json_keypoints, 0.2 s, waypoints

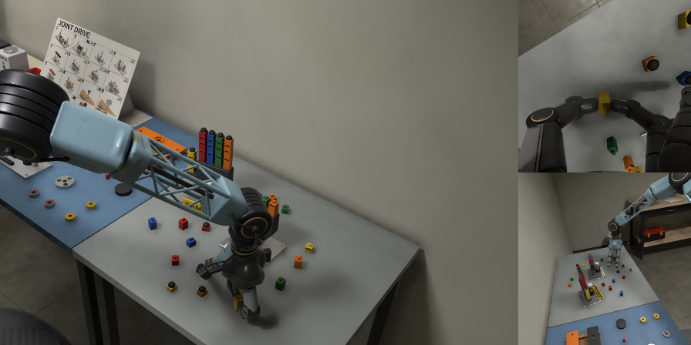R 703 -344 24, 0 5 -100, -9 99 5, 15, tips 0 -21 158, 30 124 157, 0 17 161, -30 125 157. Base. Camera 399 -1164 1022, 30 76 -58, 94 -32 7
{"arm": {"points": [703.2, -350.0, 143.6, 704.6, -361.9, 22.9, 701.4, -326.7, 24.5], "thumb": [0.0, -21.3, 158.4], "index": [30.3, 124.4, 156.9], "middle": [0.0, 17.4, 160.5], "ring": [-30.3, 124.8, 156.6]}, "base": [0.0, 0.0, 0.000]}

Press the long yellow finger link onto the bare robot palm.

{"arm": {"points": [703.3, -350.0, 143.8, 704.1, -354.5, 23.4, 702.2, -334.2, 24.4], "thumb": [0.0, -17.9, 155.4], "index": [30.3, 122.0, 159.4], "middle": [0.0, 8.9, 155.6], "ring": [-30.3, 121.3, 159.6]}}
